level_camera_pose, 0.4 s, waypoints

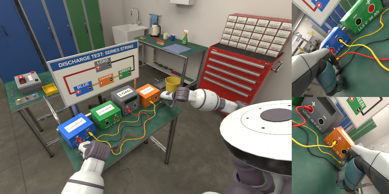R 165 744 880, 10 94 32, -69 -17 71, 9, tips 24 37 133, 26 79 135, 9 54 93. L -317 768 423, -24 97 -8, 68 11 -72, 9, tips 24 -38 133, 26 -79 135, 9 -54 92. Base. Camera 1571, 1 61 79, 100 -1 0
R541686470510594532431483571009t500500500i500500500m500500500 L421692356476597492568511428009t500500500i500500500m500500500 B500500500

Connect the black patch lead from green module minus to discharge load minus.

R538690471514595528433488573010i500501500 L421692356476596486571508431009m500500499
